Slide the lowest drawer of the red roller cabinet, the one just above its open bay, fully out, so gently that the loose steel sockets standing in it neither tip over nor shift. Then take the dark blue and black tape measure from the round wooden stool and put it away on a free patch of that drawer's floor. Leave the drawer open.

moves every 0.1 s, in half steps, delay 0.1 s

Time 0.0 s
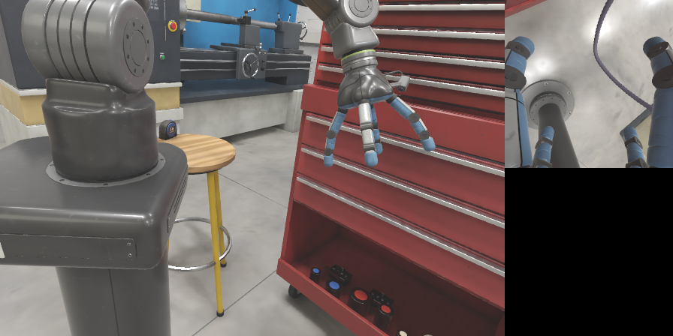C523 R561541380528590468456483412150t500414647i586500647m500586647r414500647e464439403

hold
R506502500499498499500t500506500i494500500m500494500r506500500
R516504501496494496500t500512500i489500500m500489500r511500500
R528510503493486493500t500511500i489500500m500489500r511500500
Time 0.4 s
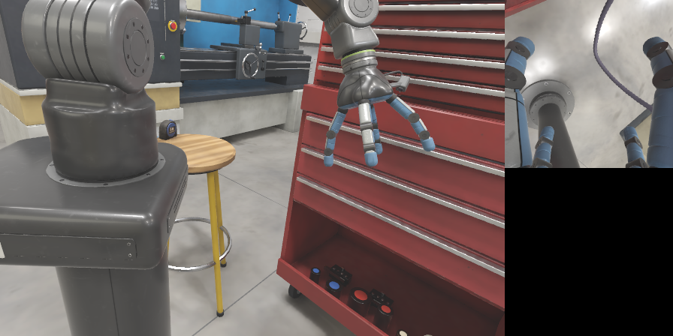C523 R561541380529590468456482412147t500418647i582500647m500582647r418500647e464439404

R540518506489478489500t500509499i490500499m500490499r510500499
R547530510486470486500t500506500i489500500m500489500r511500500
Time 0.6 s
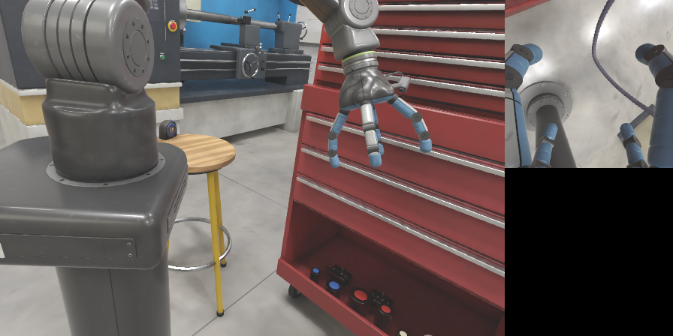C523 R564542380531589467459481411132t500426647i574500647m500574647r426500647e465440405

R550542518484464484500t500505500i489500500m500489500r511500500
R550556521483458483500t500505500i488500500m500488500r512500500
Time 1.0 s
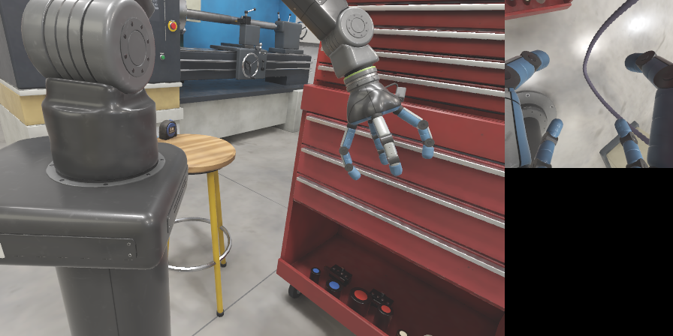C523 R572548382545583467476476406110t500434647i560500647m500560647r440500647e469446411

R535576527487452484500t500508500i488500500m500488500r512500500
R530580527489452486500t500509500i488500500m500488500r512500500
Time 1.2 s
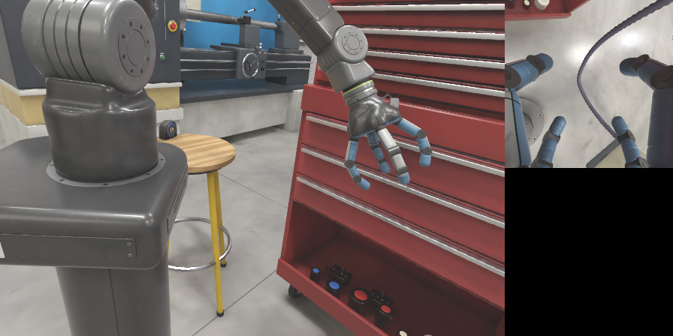C523 R576554384552580469486473405098t500439647i554500647m500554647r447500647e472449413

R527580524490450487500t500509500i488500500m500488500r512500500
R524580524491450489500t500508500i495500500m500495500r505500500
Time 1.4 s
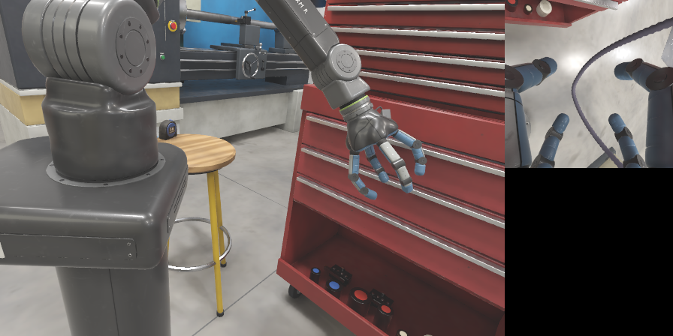C523 R578560386559577474498470405085t500445647i546500647m500546647r454500647e475452414

R523580525494450489500t500511500i496500500m500496500r504500500
R521580527494450489500t500505500
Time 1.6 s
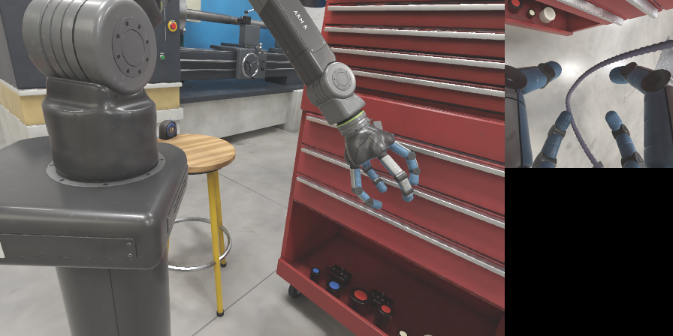C523 R581566388564574481510467406076t500450647i542500647m500542647r458500647e480455415

R518578527497450489500t500507499i486500497m500486497r514500497e559550505
R516578530497450489500t500503500i499500500m500499500r501500500e559558508
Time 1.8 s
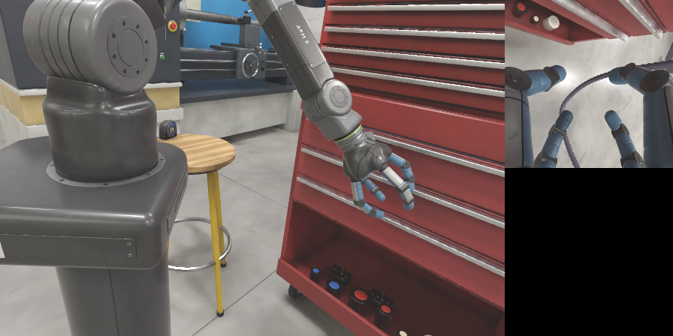C523 R583573391569572488521465409070t500455647i541500647m500541647r459500647e484459415

R514576531500450489500t500504499i496500499m500496499r504500499e557564508
R513574532501450487500t500503500i505500501m500505501r495500501
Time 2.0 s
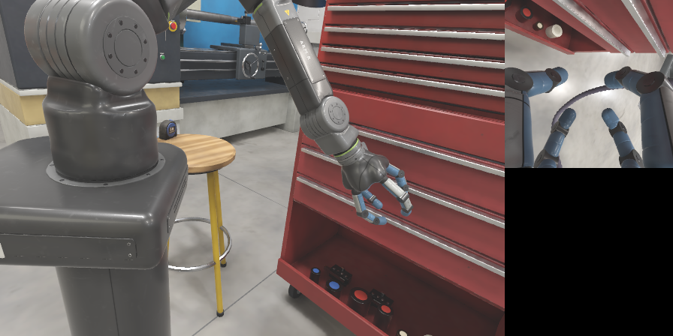C523 R584579393572569497532463413062t500458646i536500646m500536646r464500646e489464416

R510570532503450486500
R510566532504452484500
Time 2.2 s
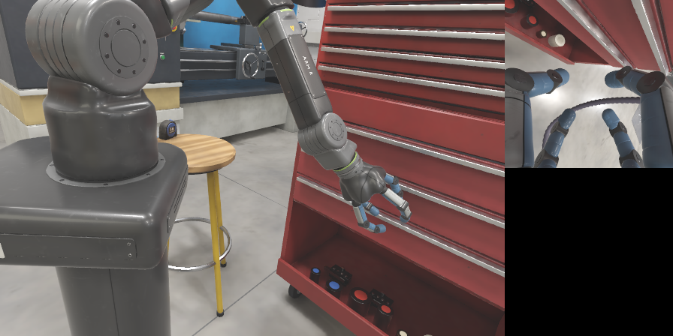C523 R585584396574567507542462418062t500460646i537500646m500537646r463500646e493469416

R509562534506452483500
R510556532507454479500
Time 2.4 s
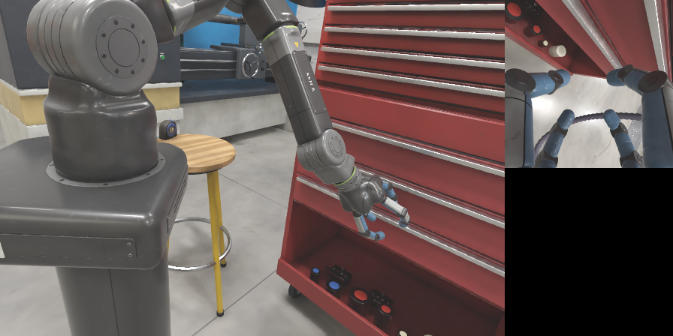C523 R586589399575564517551460424063t500460646i539500647m500539647r461500647e497476417

R509552534508456475500
R509546531510458473500
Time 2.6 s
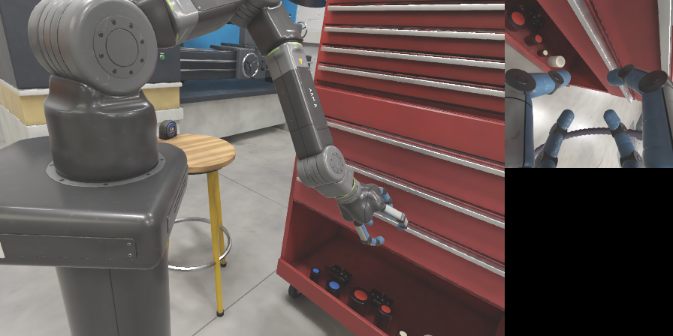C523 R587594402576559528558458430063t500460646i539500647m500539647r461500647e501483417

R509540531510460470500e533606498
R510534527513462467500e530606493
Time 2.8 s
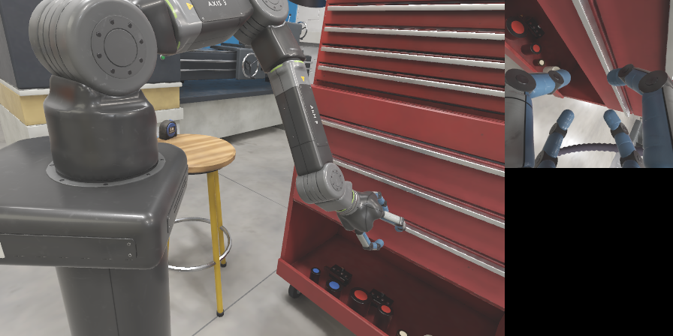C523 R588597405576552538562456436063t500460646i539500647m500539647r461500647e503491417

R509530525513464465500
R510526521513468462500
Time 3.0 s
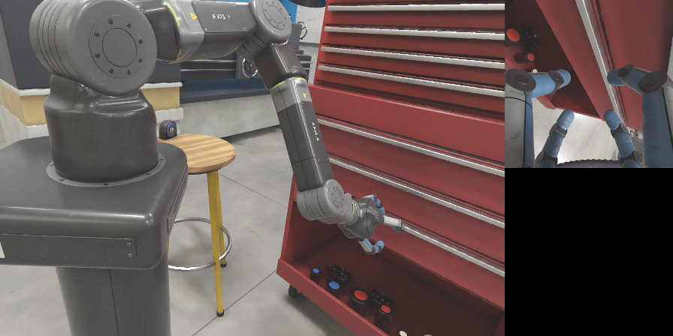C523 R589600408576544547565452441063t500460646i539500647m500539647r461500647e505500416

R509522520513472459500
R509518517513476456500
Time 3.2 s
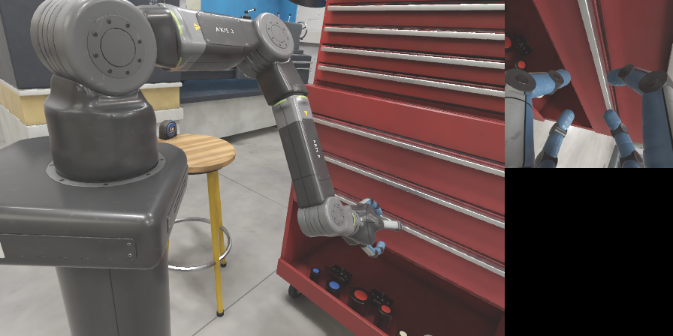C523 R590601410576535555564447445063t500460646i539500647m500539647r461500647e507507414

R509516517514480455500
R509514517513482456500
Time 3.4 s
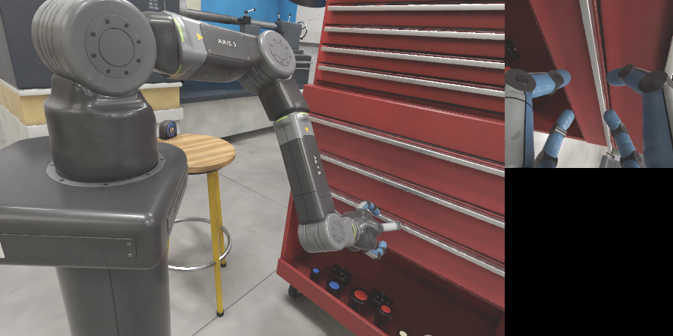C523 R591602411575524561561441448063t500460646i539500647m500539647r461500647e509515412

R511514520511486458500
R517510523508488466500
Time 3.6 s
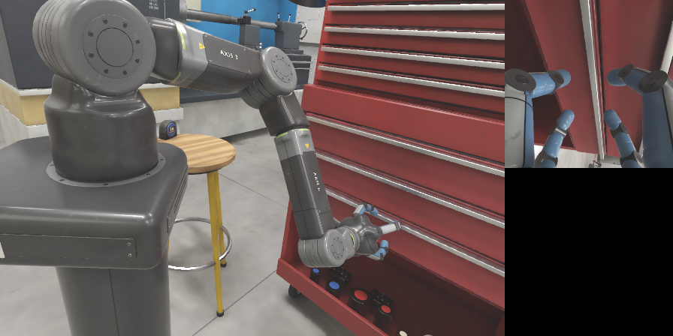C523 R591603413575513565556435448063t500460646i539500647m500539647r461500647e510522409

R521508527506492475500
R520506523
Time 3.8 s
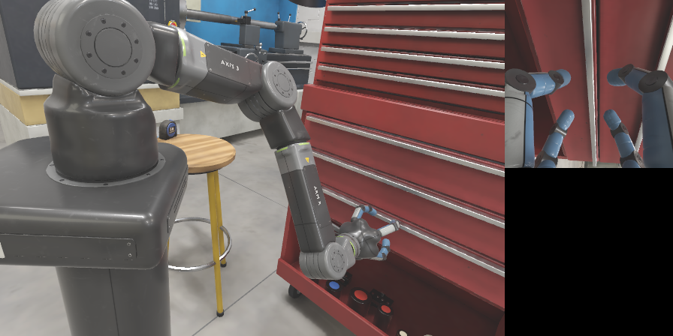C523 R593604415573504568551431449063t500460646i539500647m500539647r461500647e510526407

R513504516
hold
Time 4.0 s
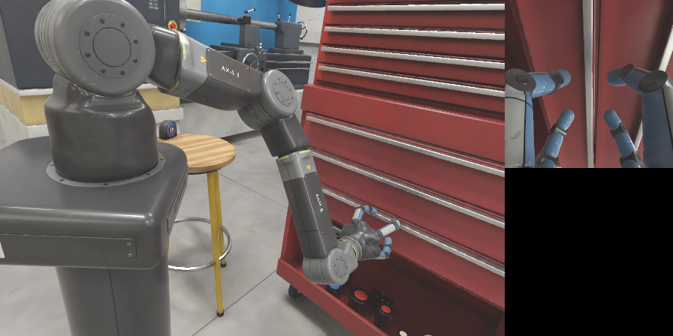C523 R594604417572500569549430449063t500460646i539500647m500539647r461500647e510528406

hold
hold
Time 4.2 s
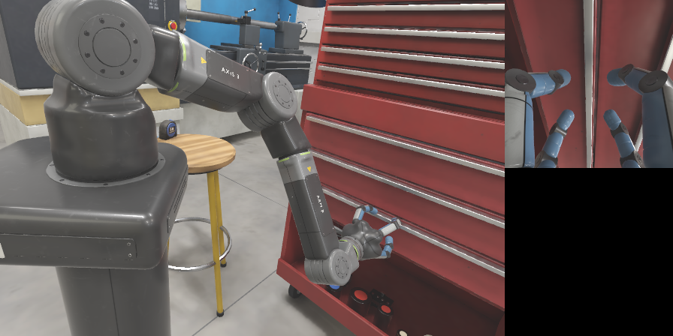C523 R595604417572500569549429449063t500460646i539500647m500539647r461500647e510528406

R503500503i499500500m500499500r501500500
R511500511t500504500i495500500m500495500r505500500
R521498521
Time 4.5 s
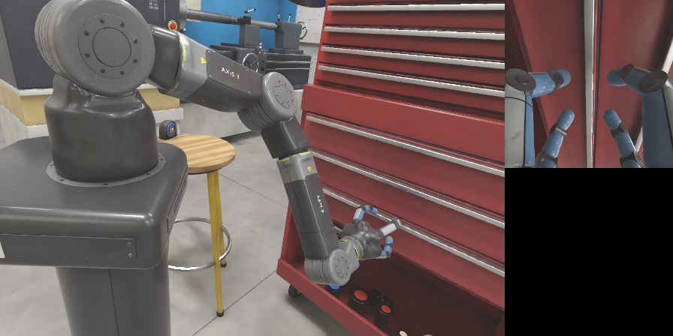C523 R595604417572500569549429449062t500461646i539500647m500539647r461500647e510528406

R530498530t500504500i495500500m500495500r505500500
R533500532500498500500t500504500i495500500m500495500r505500500
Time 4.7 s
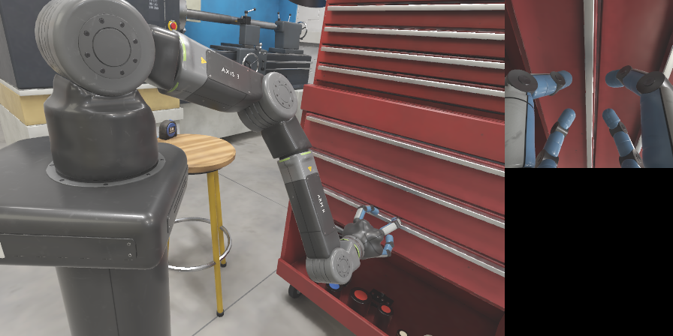C523 R597604419572500569549429449055t500464646i535500647m500535647r465500647e511528406

R533500532t500504500i495500500m500495500r505500500
R527500527t500504500i495500500m500495500r505500500
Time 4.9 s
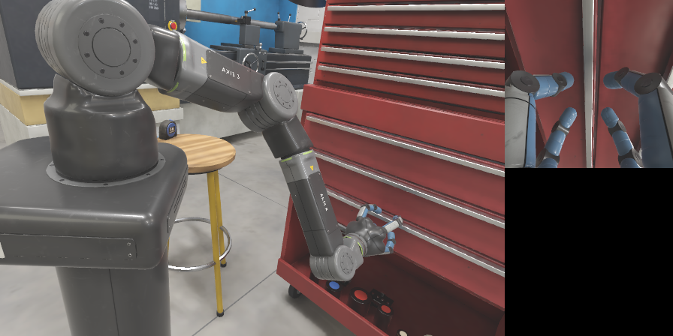C523 R600604422572500569549429449050t500466646i533500647m500533647r467500647e511529405

R521498521t500504500i495500500m500495500r505500500
R514500514t500504500i495500500m500495500r505500500e496506501
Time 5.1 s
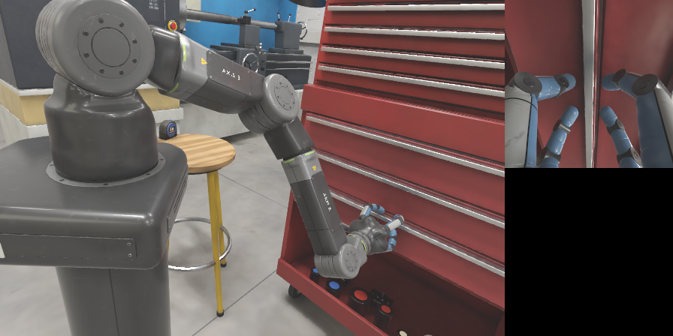C523 R601604423572500570549429449046t500468646i530500647m500530647r470500647e511529405

Rt500504500i495500500m500495500r505500500
Rt500504500i495500500m500495500r505500500
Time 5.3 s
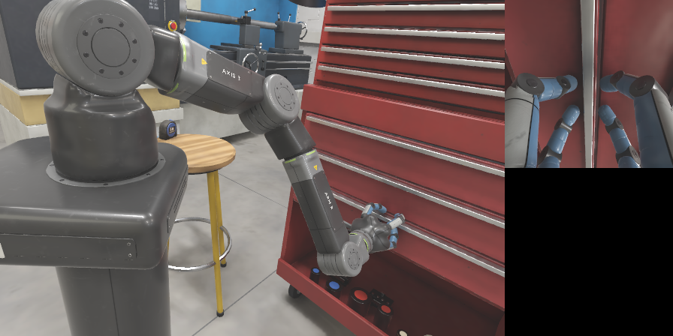C523 R603604425572500570549429449039t500471646i527500647m500527647r473500647e511529405

Rt500504500i495500500m500495500r505500500
Rt500504500i495500500m500495500r505500500
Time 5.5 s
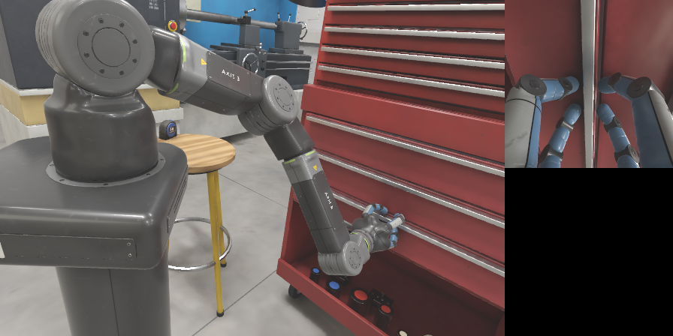C523 R603604425572500570549429449034t500474646i524500647m500524647r476500647e511530405

Rt500504500i495500500m500495500r505500500
Rt500504501i495500500m500495500r505500500
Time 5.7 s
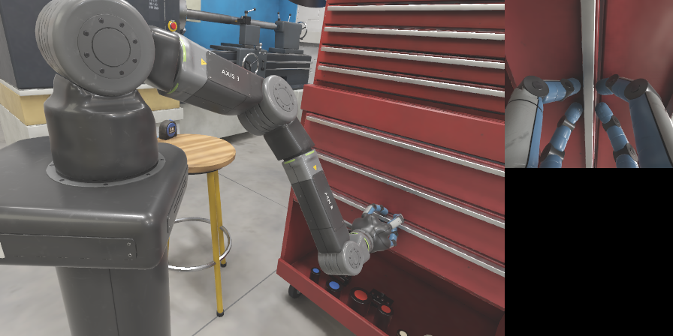C523 R603604425572500570549429449028t500477646i521500647m500521647r479500647e511530405

Rt500504501i495500500m500495500r505500500
Rt500505500i494500500m500494500r506500500
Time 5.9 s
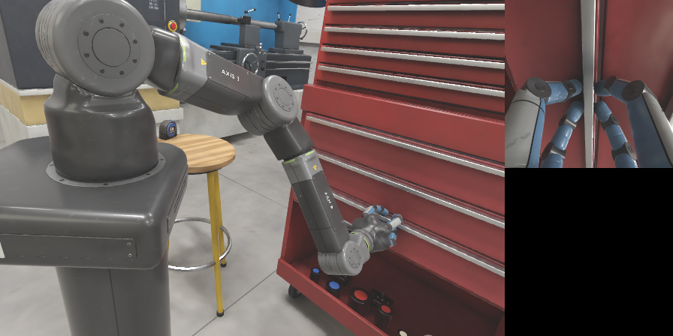C523 R603604425572500570549429449023t500479647i518500647m500518647r482500647e511530405

Rt500506500i494500500m500499500r506500500
Rt500506499i500500499m500500499r506500499
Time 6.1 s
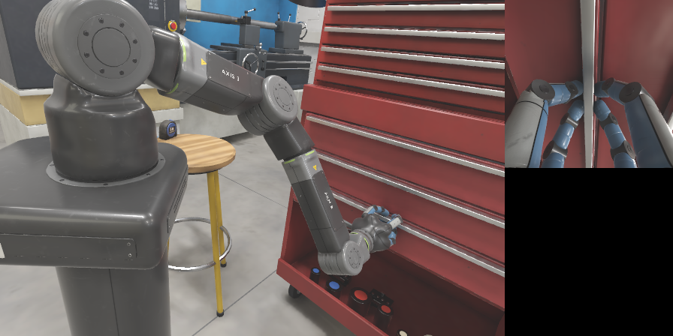C523 R603604425572500570549429449018t500482647i516500648m500516647r485500647e511529405

Rt500506500r506500499
Rt500503498i492499496m500493497r505500497
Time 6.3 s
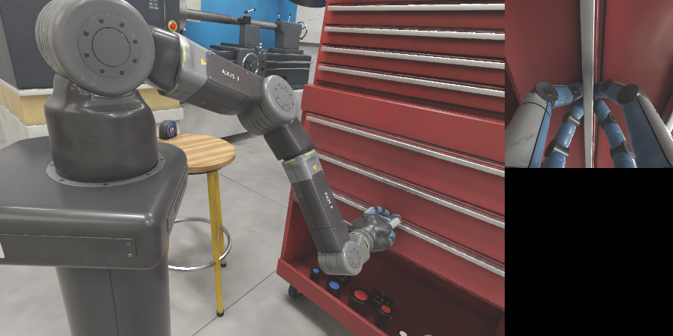C523 R603604425572500570549429449016t500485647i516501647m500517647r487500647e511530405

Rt500507496i483499493m500484493r511500494
Rt500509494i480499490m499481491r514501491
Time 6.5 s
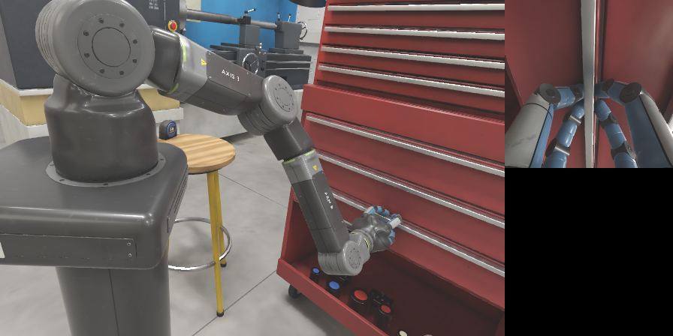C523 R603604425572500570549429449013t500486647i515501646m501515646r489499646e511530405

Rt500510494i481498490m498483491r516502491
Rt500512493i482497490m497484491r517503490
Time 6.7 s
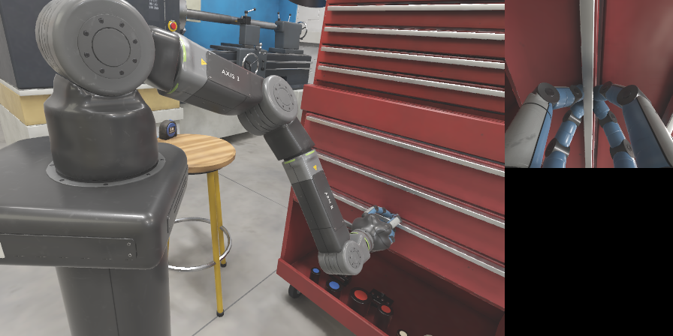C523 R603604425572500570549429449008t500487646i512502646m502512645r491498645e511530405

Rt500513493i480497489m497482490r518503489e510490493
Ri480496489e528476477
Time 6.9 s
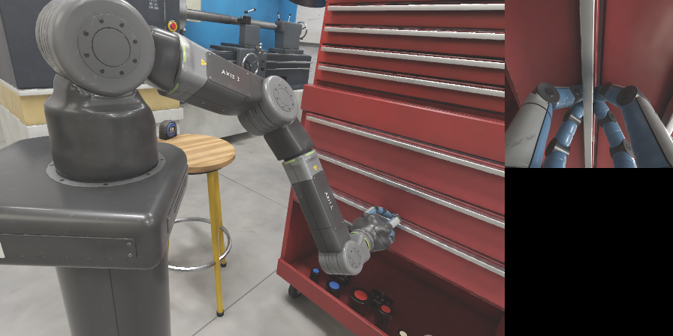C523 R603604426572500570549429449008t500488645i511502645m502512645r491498645e511530404

Re545462460
Rm496482490r517504490e554456446
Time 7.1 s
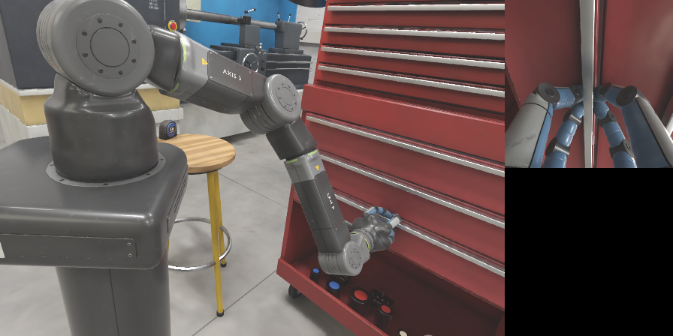C523 R603604426572499570549429449008t500488645i511502646m502512645r492498645e512529404

R497502497e555456436
Ri480494489e554460429
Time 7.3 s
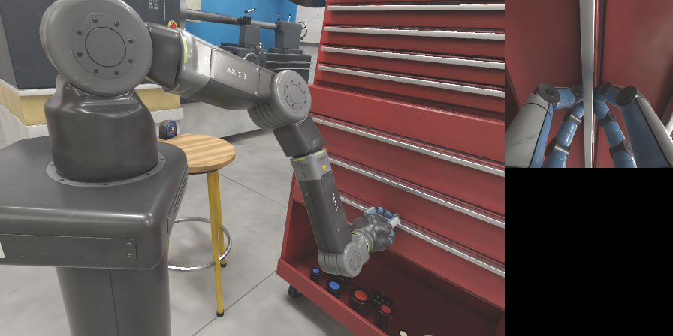C523 R603604425572499569549429449008t500488645i511502646m502512645r492499645e518524397

Re551466423
Re546470419
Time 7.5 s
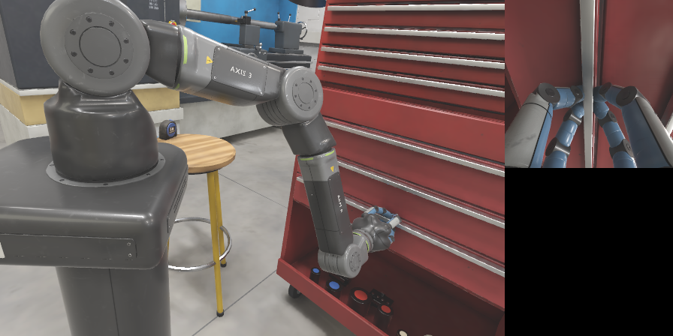C523 R603604425572499569548429449008t500488645i511502646m502512645r492499645e522521391

Ri480493488m495482490r517505489e541476414
Re538482411
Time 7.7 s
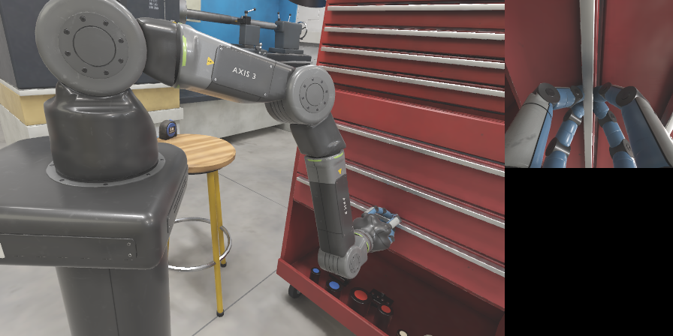C523 R603604425572499569548429449008t500488645i511502646m502512645r492499645e524520388

Re532488408
Re527494405
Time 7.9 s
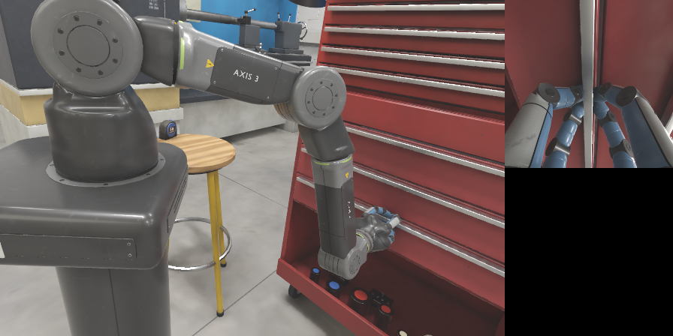C523 R603604425572499569548429449008t500488645i511502646m502512645r492499645e528519378

Re522502404
Ri481492488r517506489e515508402
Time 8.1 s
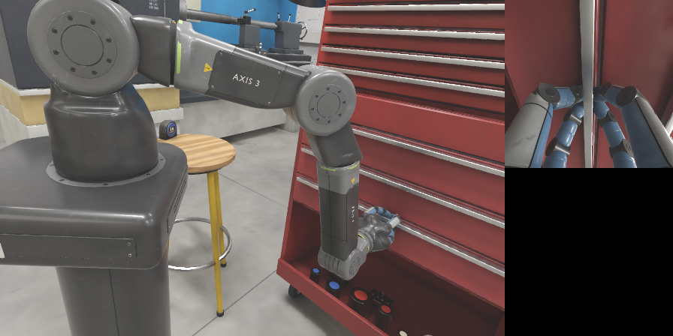C523 R603604425572499569548429449008t500488645i511502646m502512645r492499645e529519370

R496502499e510514402
Re504520402
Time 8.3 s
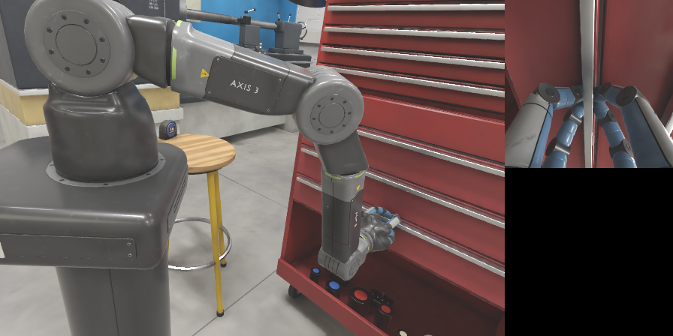C523 R603604425572499569548429449008t500488645i511502646m502512645r491499645e530520363

Rt501512492i481491488m494482489e497526404
Re494526418
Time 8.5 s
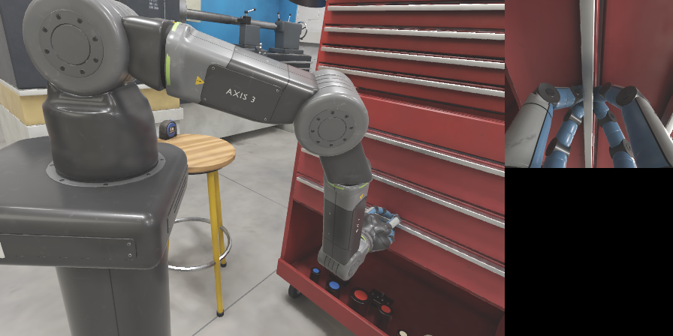C523 R603604425572499569548429449007t500488645i511502646m502512645r491499645e530522355

R496502496
R493502496
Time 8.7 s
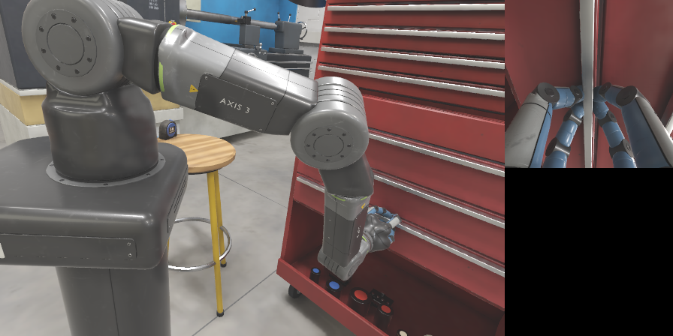C523 R604604425572499569548429449008t500488645i511502645m502511645r491499645e529523352

R490502493t501513493i481490489m494483490r517507489
R486502489
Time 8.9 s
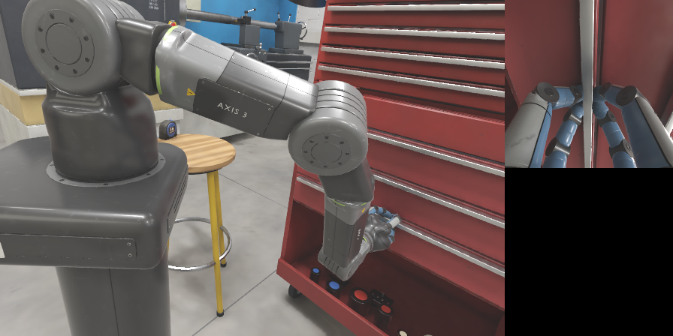C523 R603604425572499569548429449008t500488645i511502645m501511645r491499645e529524349

R482502484
R477502480
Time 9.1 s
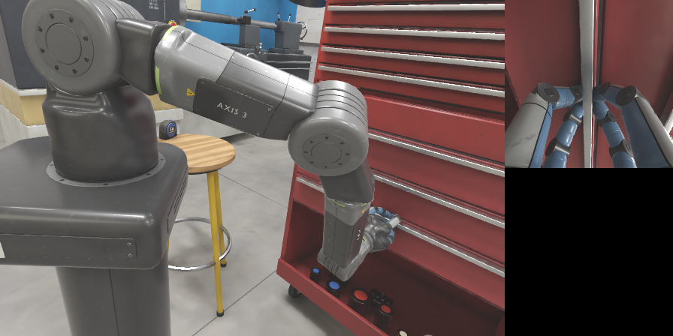C523 R603604425572499569548429449008t500487646i511501646m501511645r491499645e529524349

R473502476
R469502472t501513492i481489488m493483490r517508488
